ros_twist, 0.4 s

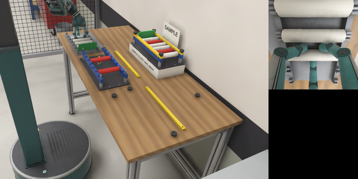R 350 419 23, 0 -5 -100, -87 50 -3, 35, tips 0 -25 153, 22 13 153, -24 14 155. Base. Camera -74 -1238 756, 40 72 -57, 90 -44 7

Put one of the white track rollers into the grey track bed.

twist: {linear: {x: 0.000, y: -0.002, z: 0.050}, angular: {x: 0.00, y: 0.00, z: 0.00}}
gripper: {position: 0.019}
thumb: {thumb_x: 0.000, thumb_y: 0.003, thumb_z: -0.003}
index: {index_x: 0.000, index_y: 0.000, index_z: 0.000}
middle: {middle_x: 0.000, middle_y: 0.000, middle_z: 0.000}
cmd_vel: {linear: {x: 0.000, y: 0.000}, angular: {z: 0.000}}
